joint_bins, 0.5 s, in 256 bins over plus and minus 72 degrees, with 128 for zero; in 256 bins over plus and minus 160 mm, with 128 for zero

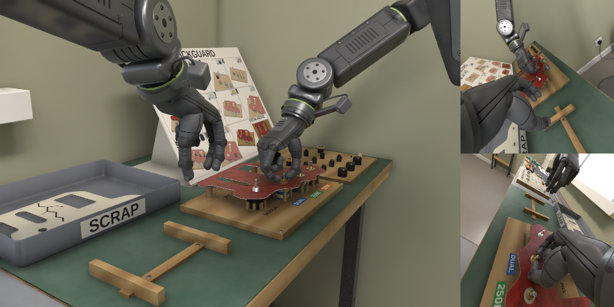R joints 87 30 -123 94 126 -28 -48, 439 -27 30, -15 3 -99, 8 100 2, 4, tips 14 27 90, 15 51 91, 6 36 60, -8 33 54, -18 33 48. L joints 82 73 -104 129 83 -38 -14, 383 178 108, 0 0 -100, -38 92 0, 40, tips 13 -13 104, 20 -66 105, 6 -65 105, -8 -34 56, -18 -33 50. Torso joints 798. Base. Camera -68 461 273, 78 -57 -26, -59 -81 1

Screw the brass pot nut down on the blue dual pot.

115 102 147 84 134 50 46 26 128 126 128 128 130 128 128 128 128 128 128 129 128 128 129 128 128 128 128 128 128 128 125 128 128 128 128 128 128 128 128 128 128 128 128 128 128 128 129 128 128 128
